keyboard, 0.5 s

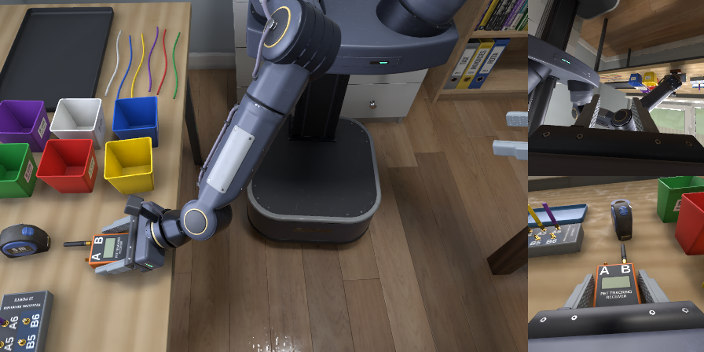R -275 715 304, -87 49 -6, -7 0 100, 69. L 351 433 362, -67 54 50, -56 7 -83, 49. Camera 733, 2 83 55, 100 -2 0

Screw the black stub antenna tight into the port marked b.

R> d17 r12 w1 z10
